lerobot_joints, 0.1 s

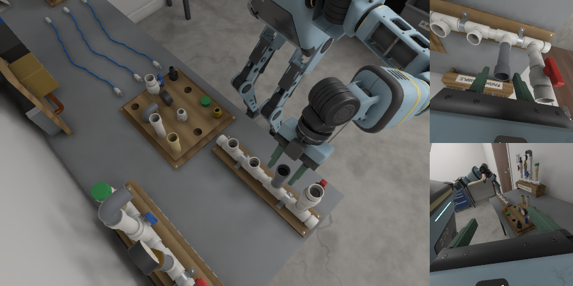R joints 53 42 17 127 -62 82 -22, 393 -230 1147, 20 96 -18, 98 -21 -1, 110. L joints 109 84 -67 109 -100 81 -150, 509 492 1023, 46 5 -88, -10 99 1, 52. Torso joints 396. Base. Camera 754 592 1637, -24 -38 -89, -79 61 -5
{"right_j1.pos": 53.4, "right_j2.pos": 41.6, "right_j3.pos": 17.0, "right_j4.pos": 126.8, "right_j5.pos": -62.3, "right_j6.pos": 81.6, "right_j7.pos": -21.8, "right_grip.pos": 100, "left_j1.pos": 109.0, "left_j2.pos": 83.7, "left_j3.pos": -66.5, "left_j4.pos": 108.6, "left_j5.pos": -100.5, "left_j6.pos": 80.5, "left_j7.pos": -149.9, "left_grip.pos": 47, "t1.pos": 395.9, "forward.pos": 0.0, "left.pos": 0.0, "turn_left.pos": 0.0}

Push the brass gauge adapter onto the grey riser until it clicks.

{"right_j1.pos": 53.4, "right_j2.pos": 41.6, "right_j3.pos": 17.0, "right_j4.pos": 126.7, "right_j5.pos": -62.3, "right_j6.pos": 81.7, "right_j7.pos": -21.9, "right_grip.pos": 100, "left_j1.pos": 111.1, "left_j2.pos": 82.3, "left_j3.pos": -64.0, "left_j4.pos": 112.1, "left_j5.pos": -99.5, "left_j6.pos": 86.0, "left_j7.pos": -145.8, "left_grip.pos": 47, "t1.pos": 396.0, "forward.pos": -0.1, "left.pos": 0.1, "turn_left.pos": 0.0}
